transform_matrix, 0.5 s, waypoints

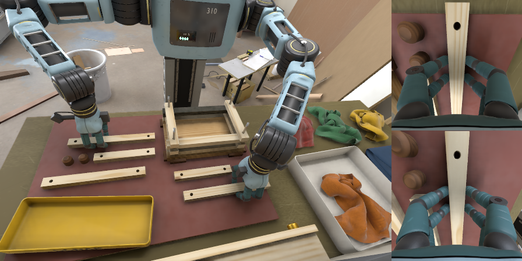R 380 -351 28, 0 0 -100, -100 -2 0, 22, tips 18 -18 131, 19 20 131, -19 20 131, -19 -19 131. L 596 83 29, 0 0 -100, 100 2 0, 23, tips 19 19 130, 19 -19 130, -19 -19 131, -19 20 130. Base. Camera 790 -162 551, -62 20 -76, 17 98 12
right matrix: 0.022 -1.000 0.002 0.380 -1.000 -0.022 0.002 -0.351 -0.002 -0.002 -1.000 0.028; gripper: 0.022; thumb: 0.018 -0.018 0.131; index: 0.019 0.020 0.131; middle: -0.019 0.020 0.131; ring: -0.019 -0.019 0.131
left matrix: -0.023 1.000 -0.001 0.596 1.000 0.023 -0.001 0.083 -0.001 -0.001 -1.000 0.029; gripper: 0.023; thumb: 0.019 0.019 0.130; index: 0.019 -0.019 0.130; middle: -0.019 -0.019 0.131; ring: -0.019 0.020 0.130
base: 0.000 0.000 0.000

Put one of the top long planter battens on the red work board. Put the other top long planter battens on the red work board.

right matrix: 0.022 -1.000 0.001 0.380 -1.000 -0.022 0.003 -0.350 -0.003 -0.001 -1.000 0.026; gripper: 0.047; thumb: 0.018 -0.032 0.131; index: 0.019 0.033 0.131; middle: -0.019 0.032 0.131; ring: -0.019 -0.028 0.131
left gripper: 0.038; thumb: 0.019 0.027 0.131; index: 0.019 -0.027 0.131; middle: -0.019 -0.027 0.131; ring: -0.019 0.027 0.130
